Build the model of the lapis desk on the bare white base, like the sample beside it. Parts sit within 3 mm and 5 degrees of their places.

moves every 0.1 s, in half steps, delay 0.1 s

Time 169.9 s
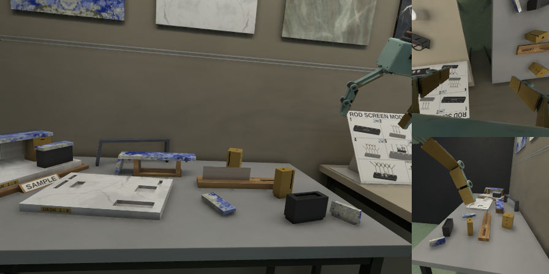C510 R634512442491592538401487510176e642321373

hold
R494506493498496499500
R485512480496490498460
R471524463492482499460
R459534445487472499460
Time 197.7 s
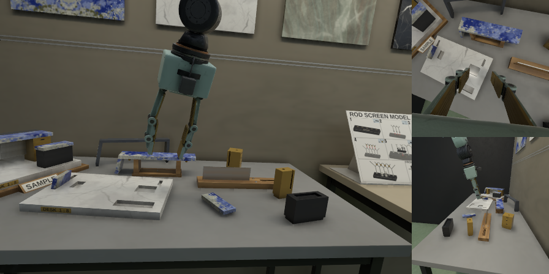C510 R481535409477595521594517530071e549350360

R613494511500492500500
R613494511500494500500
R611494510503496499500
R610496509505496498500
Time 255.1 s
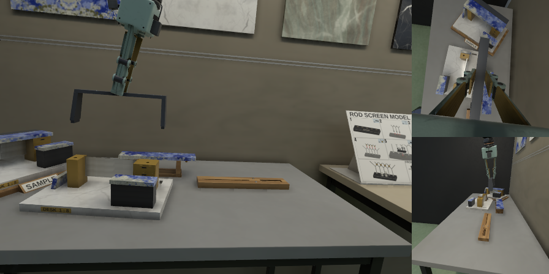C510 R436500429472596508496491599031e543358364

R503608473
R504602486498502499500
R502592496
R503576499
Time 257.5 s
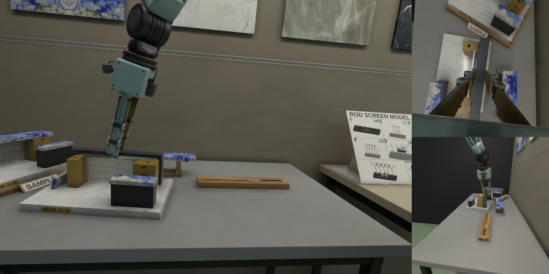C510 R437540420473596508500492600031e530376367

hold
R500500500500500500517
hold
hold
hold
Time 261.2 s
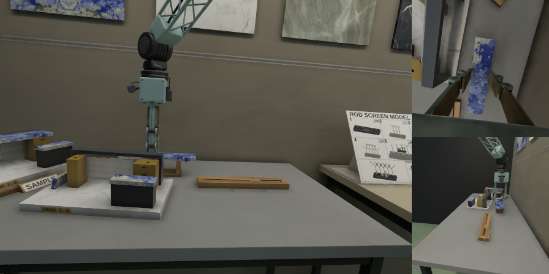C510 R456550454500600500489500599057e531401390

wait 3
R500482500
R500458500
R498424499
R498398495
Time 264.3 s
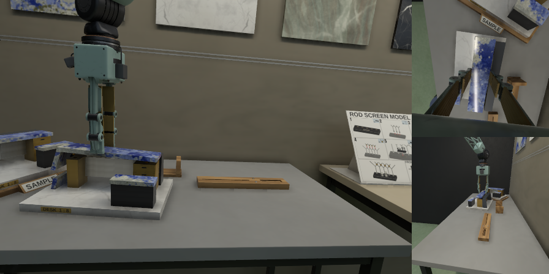C510 R432536409501600500501500600058e518387361

R498498504500500496500
R498498504500500496500
R500498504500500496500
R499500502
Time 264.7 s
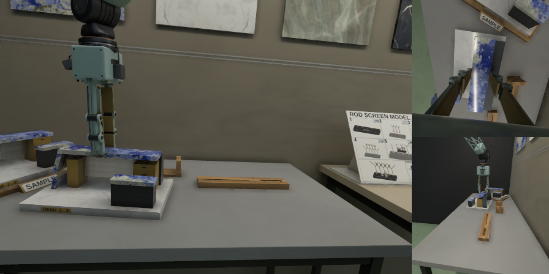C510 R432536409504600499501501600057e517390361

R500504500
R500506500
R500504500
R500504500
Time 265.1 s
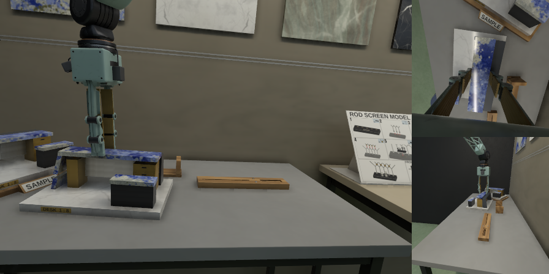C510 R432538409505600500501500600057e516392361

R500504500
hold
hold
R500500500500500500516
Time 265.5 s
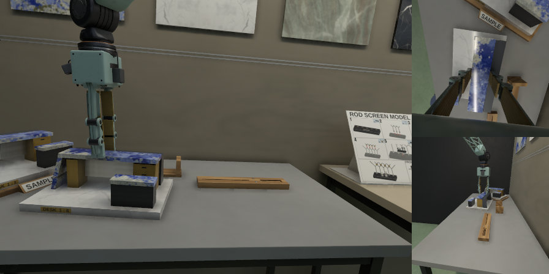C510 R432539409505600500501500600057e516392362

hold
hold
hold
R503500499
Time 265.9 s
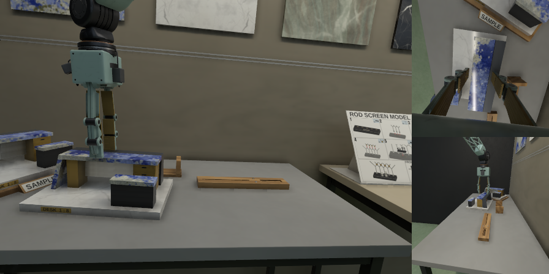C510 R432539410505600500501500600074e516392361

R501484498501500503500
R501466498504500506540
R506442496508500517540
R511430494513500525540
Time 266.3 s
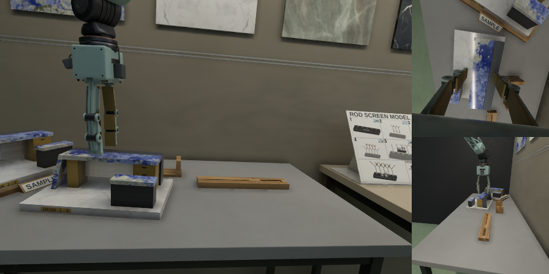C510 R432534409502600502501498600090e517389361

R525420489516500529540
R531422483516500529540
R537432481513500525540
R537442481511500520540
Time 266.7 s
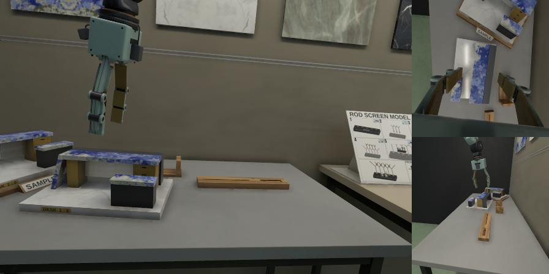C510 R437519407481597513502487599114e530364353

R528460486507500514540
R520476489503500508540
R511488496501500503540
R503494499500500500535
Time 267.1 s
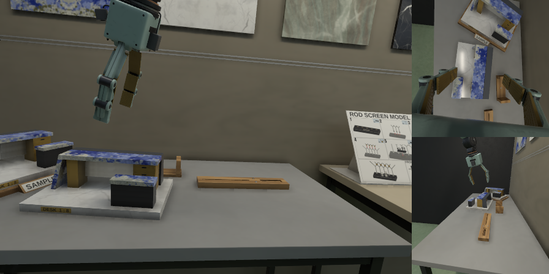C510 R442511404471594518504482598148e541350348

hold
R500502500
hold
hold
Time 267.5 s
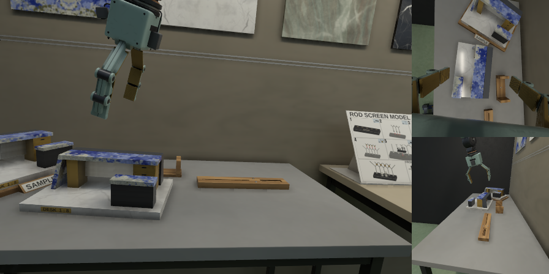C510 R442511404471594518504482598176e541350348

hold
hold
hold
hold
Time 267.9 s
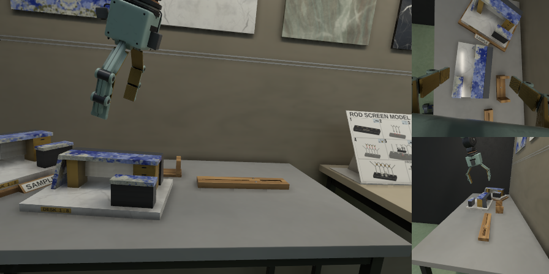C510 R442511404471594518504483598176e541350348

hold
hold
hold
hold
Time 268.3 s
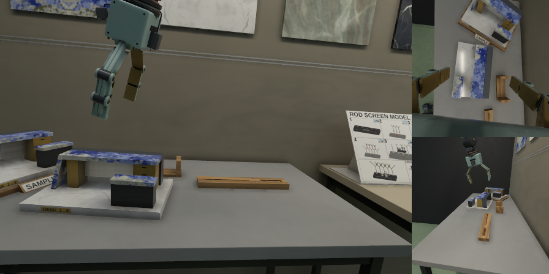C510 R442511404471594518504483598176e541350348

done
